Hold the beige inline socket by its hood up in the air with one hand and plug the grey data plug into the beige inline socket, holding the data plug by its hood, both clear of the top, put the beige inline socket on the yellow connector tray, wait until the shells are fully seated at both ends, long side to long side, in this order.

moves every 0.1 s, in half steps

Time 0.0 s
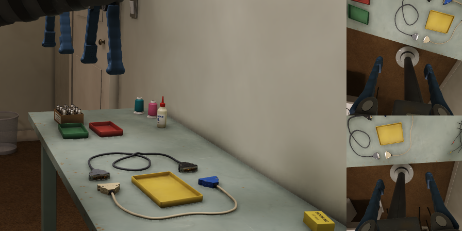C514 R466539488500600500549500413124e490491410 L432539547500600500549500413124e379492609

R500500500500500500460 L500500500500500500460
R502506501500512500460 L502506501500490500460
R504514500500530500460 L505516503500472500460
R508528503502556501500 L510530506498448499460
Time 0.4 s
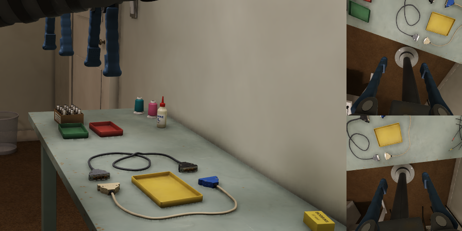C514 R467540488500600500540500408092e490492410 L432540547500600500556500417088e379492609

R512540503503578502462 L512540510497424501468
R514552504503600502500 L517550511496406500500
R515558507503614502500e510570499 L519558512496392500500
R513562509502622504500 L521564511496386500500
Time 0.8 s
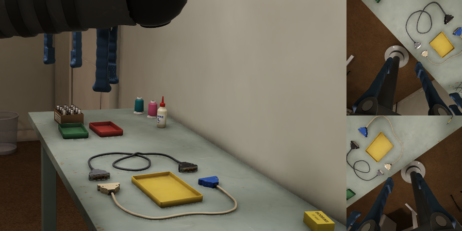C514 R469549489499600502484502401068e491500409 L435548549501600498591498458069e379500610

R514564511502624504500 L521564511496382502500e504572505
R514564511501626506500 L522564510496382502500
R515564514501626506500 L522564510496382502500
R513562513503626507500e500580504 L522564507496382502500
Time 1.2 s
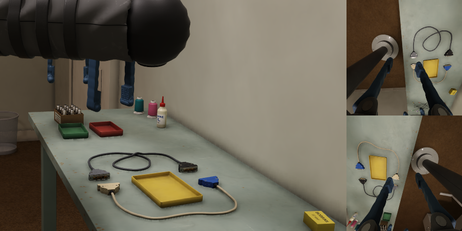C514 R471559491498600504423501437068e492513410 L439559550501600496597500524069e380511611

R512562515503626507500e497584505 L522562507493382503500
R511562516503626507500e493586507 L523562505493382503500
R509562520502626508500e490582512 L525562506495382504500
R508560521500626507500e490572512 L524562503494382506500
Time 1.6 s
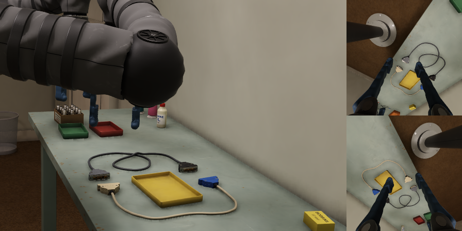C514 R473570494497600507400497504068e491527411 L443569551502600494560503580069e381523610

R507560523501626510500e488564511 L524562503494382506500
R505560525501626510500e489552510 L523562501493380507500
R504560527501626510500e489544510 L523560501493382507500
R503560528500626512500e490540512 L523560498493382507500
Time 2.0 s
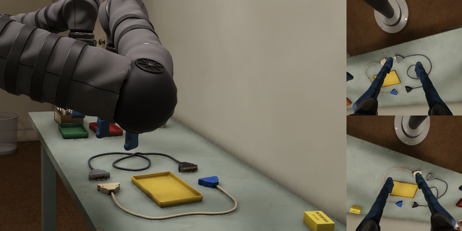C514 R474580498497600509429492570068e490536413 L447580551503600491495509599069e381535607

R501558532500626512500e490538515 L523560498493382507500e499556483
R497558534500626512500e489536517 L522560495494382510500e500542486
R496556536500624512500e491530518 L525558495494382510500e501532487
R495556537500624514500e490530520 L523556493492382512500e501530487
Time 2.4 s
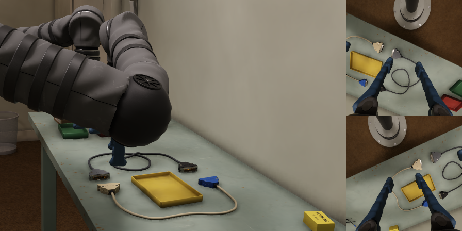C514 R474588503497599510484489598068e488542416 L450588551504599490440511579069e381544605

R494554539500626514500e492526521 L523556491491382511500e502534485
R491556540499626516500e492524523 L524554489491382511500e502532485
R489554543499626516500e490526527 L523554486491382511500e502528485
R486550544499618516500e489528529 L520550487492388512500e504528486
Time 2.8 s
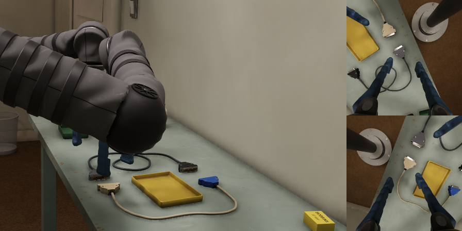C514 R472599510496599513561493579068e487546420 L454598549505599487401507514069e382549602

R488544542499610516500e489524529 L519546486492398512500e504524486
R489536536500592514500e489520524 L515538488494414510500e503522488
R491528530500574512500 L513528491493430507500e500522488
R493520519500548507500 L507520493495454504500
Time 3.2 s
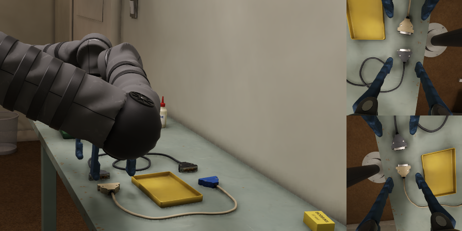C514 R470605516495599514593499537068e485550424 L457605547506599486406501466069e383553600

R495510511501526503500 L505510496496476502500
hold
L500500500500498500500
hold
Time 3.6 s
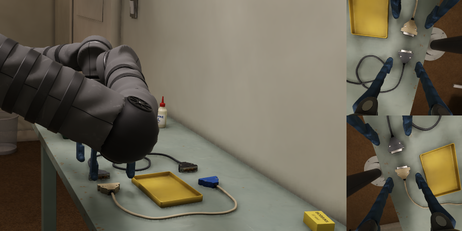C514 R470605517495599515595500530068e484552425 L457606547506599485409500460069e383554599

hold
R499518502 L502518494e503500499
R497536505 L502536489500498500500e504502498
R494550506 L501548487
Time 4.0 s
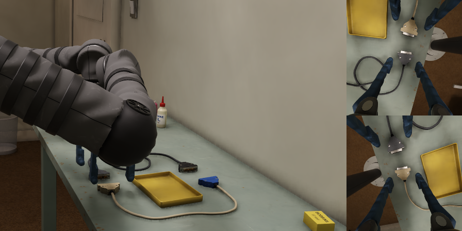C514 R470609518495599515595500531068e483553426 L457609546506599486409500459069e383554599

R496548507 L502546489
R497536505 L503538492
R500526504 L503526495
R499514502 L501516498
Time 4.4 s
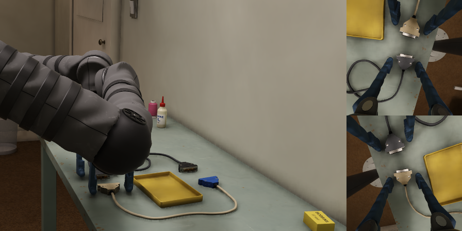C514 R469615519495599515595500531068e481557426 L458615544506599485409500459069e383557597

hold
R500502500
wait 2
R500500500500500500460 L500502500500500500460
R500500500500500500460 L500502500500500500460
R500500500500500500460 L500500500500500500460
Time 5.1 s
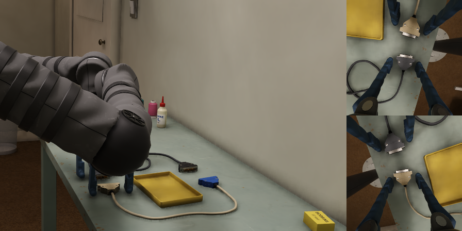C514 R469615519495599515595500531068e481557426 L458615544507599485409500459069e382557597

hold
hold
R500500500500500500460
R500500500500500500490
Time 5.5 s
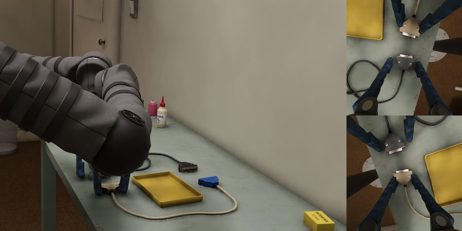C514 R469615519496599515595500531041e481557426 L458615544507599486409500459069e382557597

R500500500500500500490
R500500500500500500490 L498502499502500501460
L500502500502500501490
R500494500 L500496500500500500490
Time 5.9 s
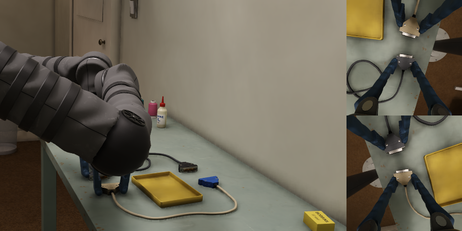C514 R469615519496599515595500531041e481557426 L458615544507599486409501459042e383557597

R500486500 L500486500499500502490
R502470501500498500500 L503470499
R504454500500496500500 L506450499
R512436503500494500500 L515434495500498500500
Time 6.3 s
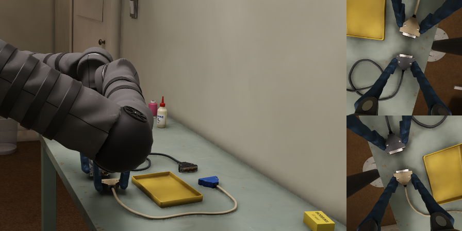C514 R469612519495599515595500532041e482555426 L458612544506599486409500459042e384555598

R520424506500490500500 L526420493
R525422509500486500500 L535420487500496500500
R529430514500484500500 L540430483
R524446518500484500500 L537448479500496500500
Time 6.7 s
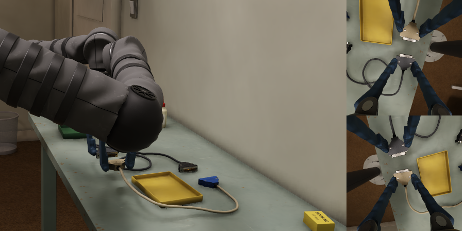C514 R473599520495599515593499538041e486547428 L463599542507599486410500457042e390549598

R516466520500488500500 L530468479
R506482516 L521484482
R501492510
hold
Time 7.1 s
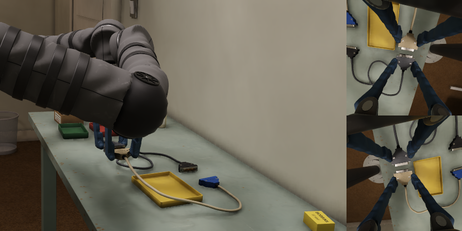C514 R475595523494599514590499543041e487544431 L467595539507599486410500456042e395547595

hold
hold
R501500503500498500500 L502500497
R500502504497498501500 L502498494501502498500
R497502508 L503498492
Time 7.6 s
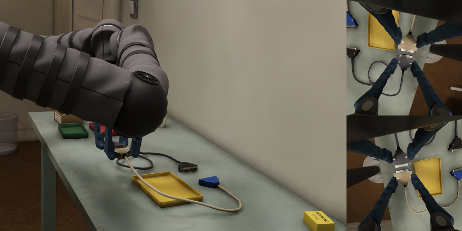C514 R475595523494599514590500543041e487543432 L467595539507599486410500456042e395547595

R497500508 L503498492
R497500508 L504500493
R497500508503500499500 L504500493498500499500
R496500510 L504500490
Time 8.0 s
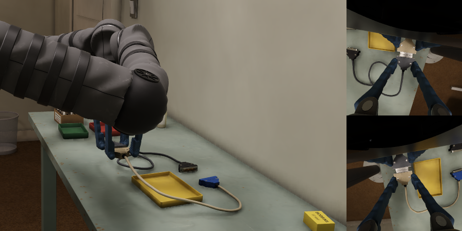C514 R475595524493599513590500543041e487543433 L468595538508599487410501457042e396547595

R492500512504500500500 L504500486496500500500
R491500513505498503500 L506500483494500498500
R491500518 L508500479
R489500521507498504500 L508498477495502497500
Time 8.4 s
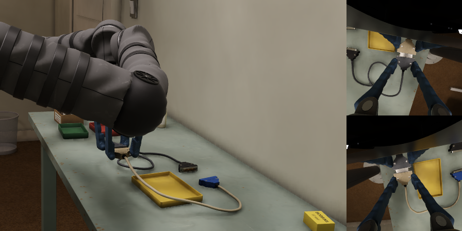C514 R475595524493599514590500543041e486544433 L468595538507599485410500456042e396547594

R487498525 L510498473493502496500
R483498527508498503500 L509498470
R483498527 L510498469493504496500
R483498527508498503500 L509498470493504496500
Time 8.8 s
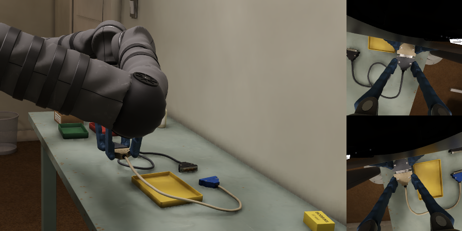C514 R475596525492599515590501543042e486544433 L469595538508598485410500456042e396548594

hold
hold
hold
R486496517504498500500 L505496477497502498500
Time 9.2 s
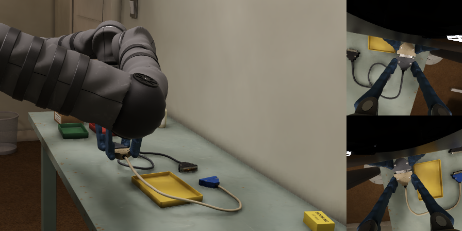C514 R475596525492598515590501543041e486545433 L469595538508598484410500456042e396548594

R491494511503498499500 L501496484498502499500
R492494505501498498500 L499496490500502500500
R496496500499498497500 L496496495
R499498497 L496498500502502501500
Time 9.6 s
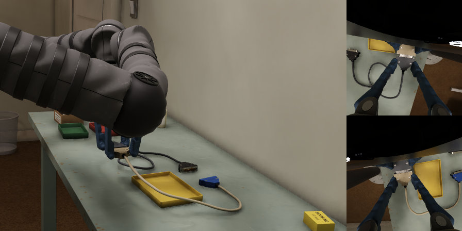C514 R474595525493599515590500543041e486544433 L468595537508598485410501456042e396547594

R502498494497500498500 L495498504
L497500505503500502500
hold
R505500496498500499500
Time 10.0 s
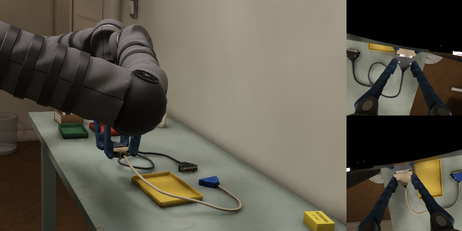C514 R474595525493599514590500544042e486543433 L468594537508599485410501457042e396547594

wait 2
L500500500500500500500
hold
R503500495
hold
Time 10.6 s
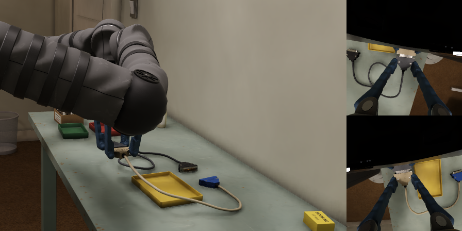C514 R474595525493599514590500544042e486543433 L468594537508599485410501457042e396547594

hold
L500500500
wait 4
L500500500
hold
hold
hold
L500500500500500500524
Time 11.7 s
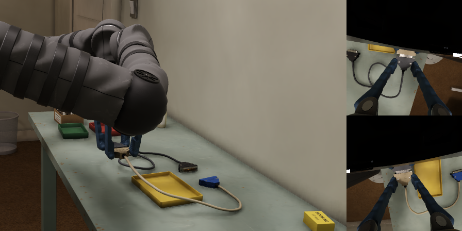C514 R474595524493599514590500544042e486543433 L468595537508599485410501457042e397547594

hold
hold
R500500500
hold
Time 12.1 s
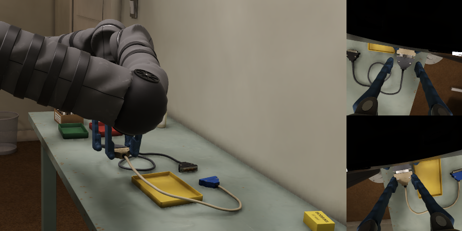C514 R475595524493599514590500544042e487543433 L468595537508599485410501457066e397547594

hold
L498496503
L490482515502500501500
R503500499 L480464528
R512500500 L468448539
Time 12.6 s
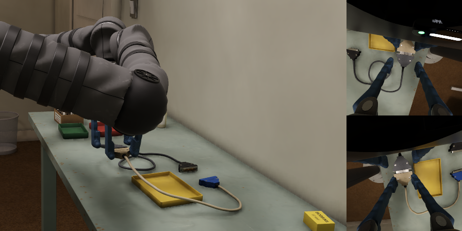C514 R475595524493599514590500544042e487543433 L467592539508599486410501457066e396545596

R527500498 L454440546
R549502498 L438438553
R569506496500502500500 L426444557
R585516497 L424456556
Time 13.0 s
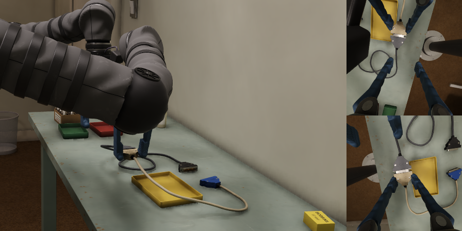C514 R481595524493599514590500544042e487542432 L458582547508599486410501457066e387539603

R593526495501504498500 L431466549
R593542495 L443478537
R583556496499504497500 L458486528
R563566498499504497500 L476494515
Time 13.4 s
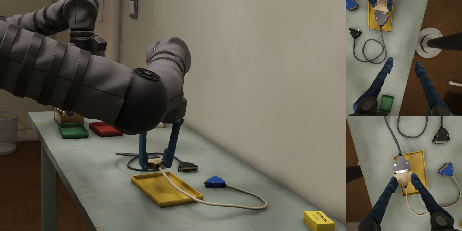C514 R496601523493599514591500542042e487543432 L448578554508599486410501457066e377536609

R543566499
R523558498
R513546499
R504534500
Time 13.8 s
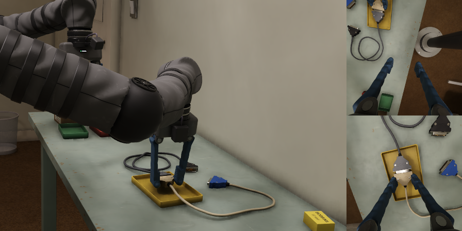C514 R502611523494599513591500541042e485547433 L446577555508599486410501457066e375536610

R503522499
hold
hold
R500504500 L500500500
